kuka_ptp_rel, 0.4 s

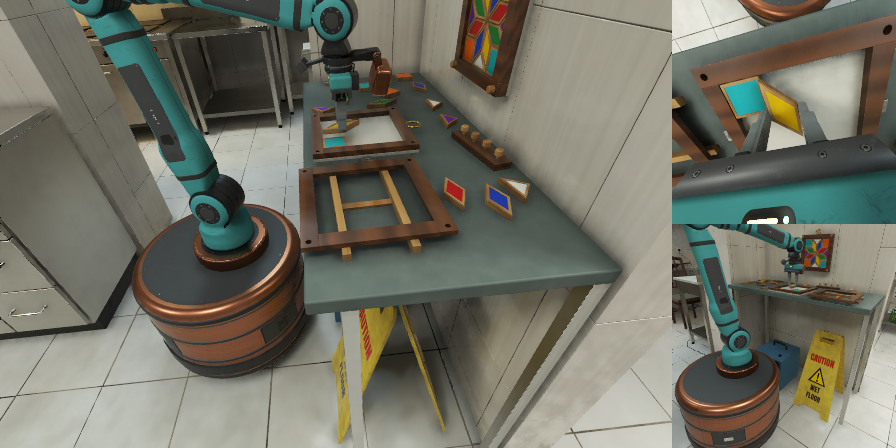R joints 17 -16 120 0 76 -16, 469 -121 912, 0 0 -100, 2 100 0, 39. Camera 396 -921 1232, 4 78 -63, 99 -10 -6

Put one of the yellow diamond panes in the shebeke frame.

PTP_REL {A1 -0.02, A2 0.10, A3 0.54, A4 0.00, A5 -0.63, A6 0.02}
GRIP(29.4)
